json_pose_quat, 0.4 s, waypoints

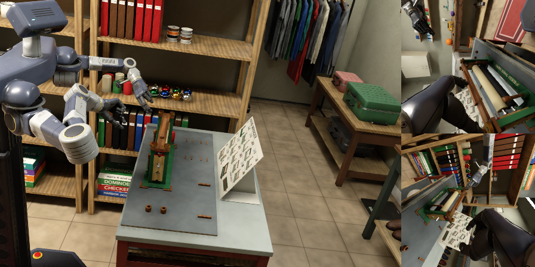R 361 10 396, 72 4 -69, 0 100 6, 18, tips 15 24 124, 15 70 126, 6 44 74, -10 40 66, -21 39 60. L 423 477 276, 71 1 -71, -1 100 0, 96, tips 15 12 123, 24 -106 124, 6 -106 126, -10 -40 66, -22 -39 59. Base. Camera 585 -1365 1114, 6 89 -46, 99 1 14
{"right": {"position": [0.361, 0.010, 0.396], "rotation": [0.391, 0.013, 0.920, 0.026], "gripper": 0.018, "thumb": [0.015, 0.024, 0.124], "index": [0.015, 0.070, 0.126], "middle": [0.006, 0.044, 0.074], "ring": [-0.010, 0.040, 0.066], "little": [-0.021, 0.039, 0.060]}, "left": {"position": [0.423, 0.477, 0.276], "rotation": [0.384, -0.005, 0.923, 0.002], "gripper": 0.096, "thumb": [0.015, 0.012, 0.123], "index": [0.024, -0.106, 0.124], "middle": [0.006, -0.106, 0.126], "ring": [-0.010, -0.040, 0.066], "little": [-0.022, -0.039, 0.059]}, "base": [0.000, 0.000, 0.000]}

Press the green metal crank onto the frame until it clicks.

{"right": {"position": [0.358, 0.006, 0.397], "rotation": [0.393, 0.014, 0.919, 0.028], "thumb": [0.016, 0.024, 0.124], "index": [0.015, 0.070, 0.125], "middle": [0.006, 0.043, 0.073], "ring": [-0.010, 0.040, 0.065]}, "left": {"position": [0.420, 0.473, 0.278], "rotation": [0.385, -0.004, 0.923, 0.004], "gripper": 0.095, "middle": [0.007, -0.107, 0.126], "ring": [-0.010, -0.040, 0.065], "little": [-0.021, -0.039, 0.059]}, "base": [0.024, 0.025, 0.000]}
